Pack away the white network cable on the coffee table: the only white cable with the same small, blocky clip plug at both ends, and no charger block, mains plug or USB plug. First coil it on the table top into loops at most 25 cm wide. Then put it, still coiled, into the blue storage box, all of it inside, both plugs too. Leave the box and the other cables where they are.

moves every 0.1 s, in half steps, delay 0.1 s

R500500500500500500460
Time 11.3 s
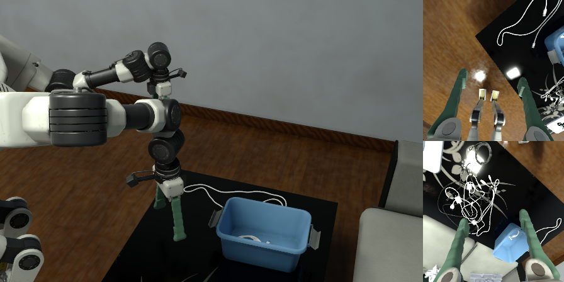C534 R474739505500600500454500589124e438624453 L457743644500600500546500411124e373708638

R499504501509492492460e482504470 L496500507501500499500
R496508501522478482460 L488500514503500494500
R491508503530470476460 L484498518506500492500e476534504
R493508504530470474460 L483496522507500490500e473536501
R496510507525472474460 L483498525506500489500e472534508
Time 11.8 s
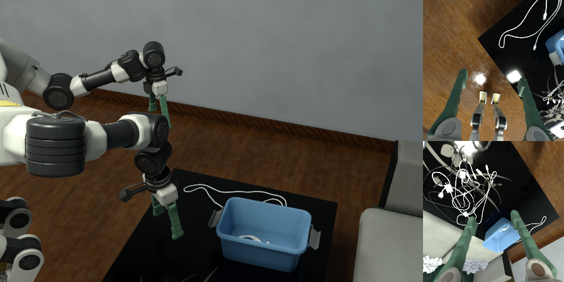C534 R473740506512598517440493580078e430630439 L454743647505600503546501411124e370712639

R496510507522474474500 L481500527506500489500e470532515
R496510507519474471500 L480500528507500490500e470530515
R496514510518472466500 L478498526509500489500
R497516511516470465500e415612455 L478498526509500489500
R498516513513470462500e411600466 L478500529509500489500
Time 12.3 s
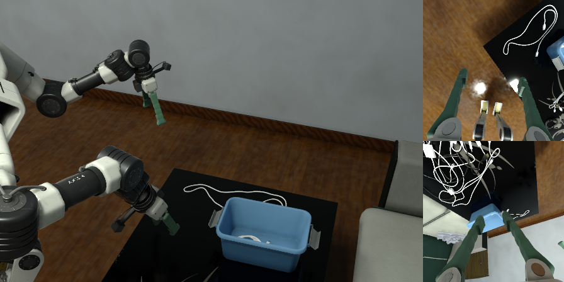C534 R471743508530586541420499560045e410657418 L449743654516598510546502411124e362721642

R501518516505468456500e418588476 L475498535509500486500
R504520524502468451500 L474498536510500485500
R507524530495468449500 L472498538510500485500
R512528538487472449500 L472498538510500485500
R518528544482474450500e487558515 L472498538509500486500
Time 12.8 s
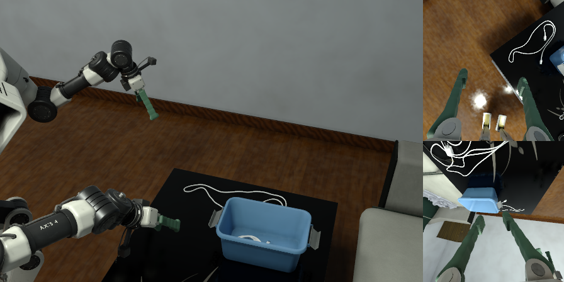C534 R473749514549569554413535534045e391679413 L442742663530594519546504411124e350730648

R520526547480478456500e495568524 L475498535509500489500
R523524547477484461500 L478498532507500490500
R525524549474486464500 L477500531507500490500
R527522554469486466500 L477498531506500492500
R531520561467486468500 L477496531506498492500
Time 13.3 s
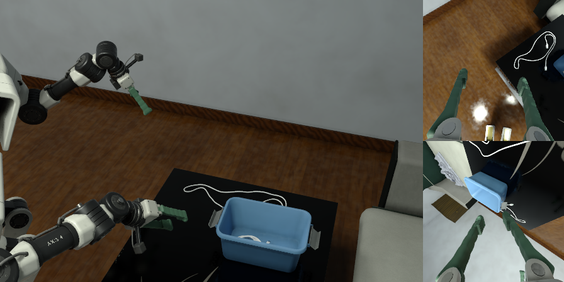C534 R478756527564559550429570507045e390697420 L435741672539588526546506412124e338736654

R534518564465488470500e519586571 L478498529506498492500
R536516569461488471500e528576578 L478498532506500492500
R535512574457486475500e538572588 L475496535504500493500
R538508577454486478500e544564597 L475496535504500493500
R538502580451484481500 L474498533504500493500
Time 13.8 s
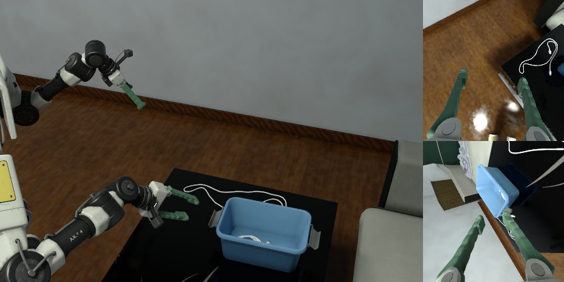C534 R488760546573557538451582471045e396720441 L428740681546584530547506412124e329740657

R538494583449482485500 L474496536504500493500
R538490586446480488500e575514603 L472496538503500494500
R539484593442474492500e577504615 L471496539504500496500
R538476597438470496500e571500629 L468494542504500496500
R538468594439466503500e548506645 L467494546503500494500
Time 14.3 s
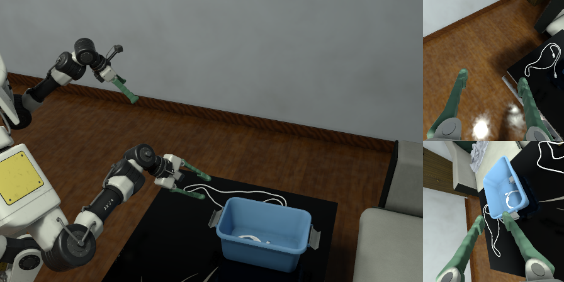C534 R499758570574563523472560425045e415727470 L420739691550580533547507412124e321743656

R532466591443464510500e528508659 L467494546503500494500
R530464583447464515500e516500663 L465496545504498496500
R524466577452464519500 L468494545504498496500
R520468570457466522500 L472496538
R517470561464470521500 L480496528503500497500
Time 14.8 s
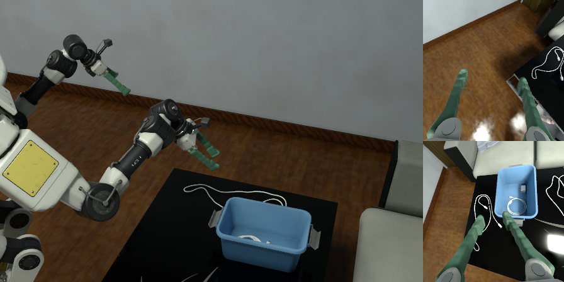C534 R507749594561579510499513401045e423726512 L411738703554577535548507412124e317746648

R511482537479480515500 L488496514
R503492511 L494498506
R500500500
L501500499
hold
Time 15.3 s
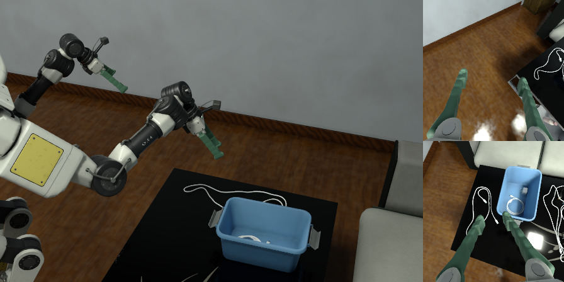C534 R508745600552585506511500401045e426718530 L409737706555576536548507412124e318746645

R500500500
R500504500 L499504501
R500516500e503512500 L499514501e499512504
R499530499e506528503 L500530500e498530507
R499544499499500501500e506542506 L500544500e500542506
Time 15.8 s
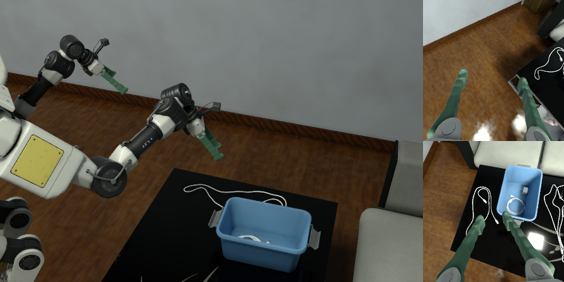C534 R508748600553585506511500401045e427718530 L409739706555576536548507412124e317747645

R501552501e506546503 L500552500e499546501
R501554501e507548502 L500552500500500500500e497546500
R501548499e506548503 L500550500e499546501
R500542500e504550504 L501544499e503546503
R500540500e503550509 L501540499e507546504
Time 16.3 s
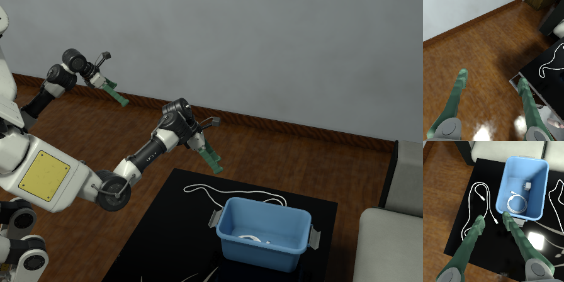C534 R508762600552585505511500401045e428731530 L409753706554576536548507412124e316760646

R500540500e503552509 L500540500e507546504
R501540501e503552509 L500540500e507546504
R501540501e501552510 L500538500e507546504
R500536500e501554510 L501536501e508546506
R500532500e500554514 L501532501e511546509
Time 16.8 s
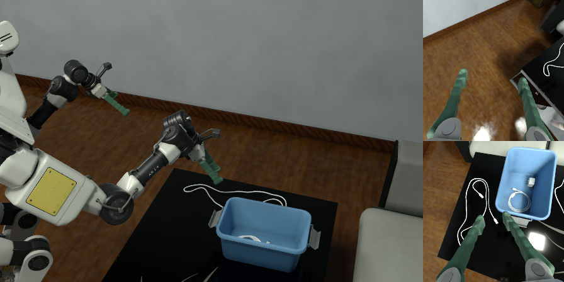C534 R508773600552585505511500401045e429746532 L409764706554576536548507412124e317773646

R500522500e500548520 L500522500e514542512
R500506500e500526514 Le510524510
R499496501501500499500e500504506 L500498500
Re501496499
hold
